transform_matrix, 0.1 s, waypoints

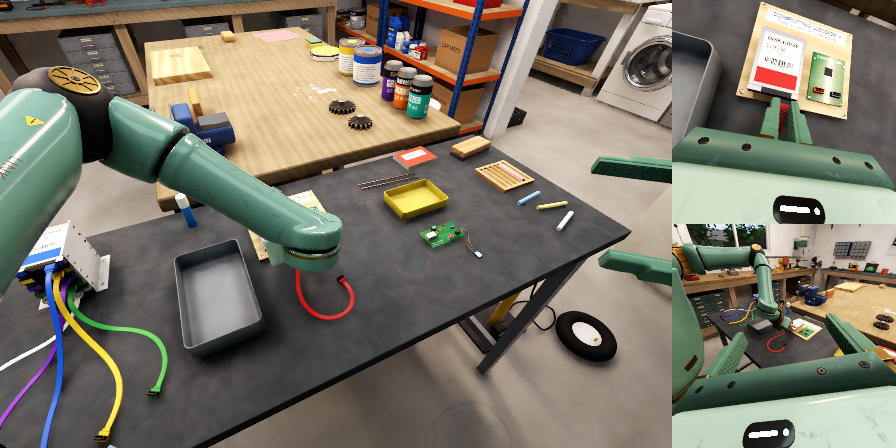R 472 -155 285, 2 100 -7, 97 -1 25, 110. L 517 251 35, 50 46 -74, 71 -70 4, 13. Camera 155 28 490, 68 25 -69, 34 -94 0
right matrix: -0.252 0.967 0.025 0.472 0.073 -0.007 0.997 -0.155 0.965 0.253 -0.069 0.285; gripper: 0.110
left matrix: 0.497 0.711 0.498 0.517 0.544 -0.702 0.459 0.251 0.676 0.042 -0.735 0.035; gripper: 0.013

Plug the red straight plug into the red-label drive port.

right matrix: -0.253 0.967 0.025 0.472 0.073 -0.007 0.997 -0.155 0.965 0.254 -0.069 0.285
left matrix: 0.490 0.710 0.506 0.520 0.549 -0.702 0.454 0.255 0.677 0.056 -0.734 0.035; gripper: 0.000
